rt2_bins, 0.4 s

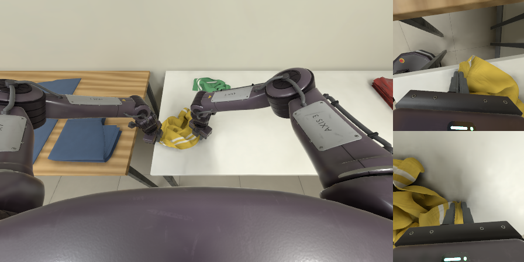R 494 -16 814, 2 2 -100, -64 -76 -3, 16. L 474 210 815, 7 0 -100, 97 -23 7, 0. Base. Head 0 60. Camera 123 1 1523, 50 0 -87, 0 -100 0

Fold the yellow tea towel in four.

0 129 130 128 128 128 128 232 128 128 128 128 128 128 243 128 128 128 128 128
